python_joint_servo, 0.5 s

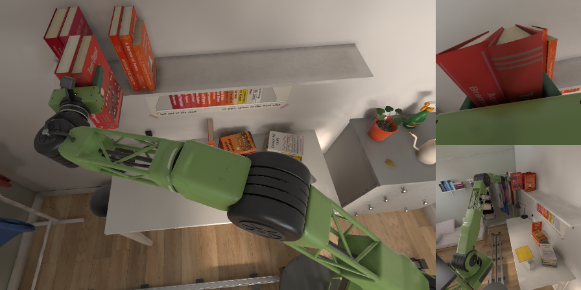R joints -16 44 59 -95 67 -76, 1148 86 1624, 64 -77 -1, -77 -64 0, 65. Torso joints 845. Base. Camera 549 298 2093, 29 -40 -87, -82 -57 -2
arm.servo_j([-0.283, 0.770, 1.031, -1.655, 1.172, -1.326])
arm.gripper.move(0.065)
torso.move(0.845)
base.move(0.000, 0.000, 0.000)

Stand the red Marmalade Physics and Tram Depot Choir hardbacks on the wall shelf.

arm.servo_j([-0.172, 0.889, 0.791, -1.631, 1.056, -1.448])
arm.gripper.move(0.055)
